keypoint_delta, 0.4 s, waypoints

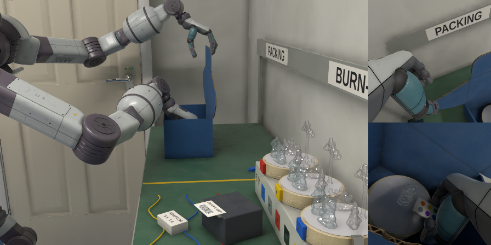R -1 497 1579, -1 100 1, 100 1 -3, 20, tips 24 31 133, 25 86 136, 9 56 79. L 77 171 1887, 2 97 -26, -100 1 -4, 46, tips 21 -25 153, 29 -91 154, 6 -91 154. Base. Camera 538, -1 25 97, 100 2 0

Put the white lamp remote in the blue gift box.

R500470500495500500505500500t500496500i500504499m500499501 L502501501495500500504500500t500500500i500501500m500500500 B501500500
